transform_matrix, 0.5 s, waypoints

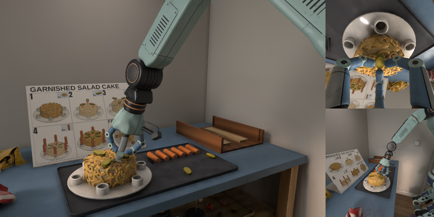R 521 200 87, 28 18 -94, -6 98 17, 20, tips 0 -20 132, 17 11 133, -13 7 131. Base. Camera -111 423 352, 85 -49 -19, -50 -87 1
matrix: -0.958 -0.060 0.282 0.521 -0.008 0.983 0.182 0.200 -0.288 0.172 -0.942 0.087; gripper: 0.020; thumb: 0.000 -0.020 0.132; index: 0.017 0.011 0.133; middle: -0.013 0.007 0.131
base: 0.000 0.000 0.000

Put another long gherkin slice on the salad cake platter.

matrix: -0.958 -0.054 0.283 0.521 -0.002 0.984 0.181 0.200 -0.288 0.172 -0.942 0.077; gripper: 0.016; thumb: 0.000 -0.018 0.132; index: 0.015 0.008 0.132
base: -0.001 0.000 0.000
